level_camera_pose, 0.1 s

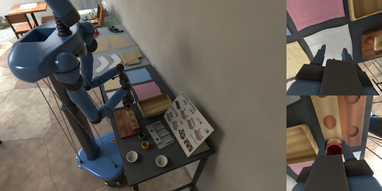R -160 1075 1010, 0 100 0, -95 -1 -32, 49. L -199 1052 1245, 14 99 -4, -13 -2 -99, 55. Base. Camera 2015, -2 68 73, 100 3 0
R460769503500600500405499468049 L450763561514599496487498401055 B500500500

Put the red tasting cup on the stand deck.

R460770503500600500405500468044
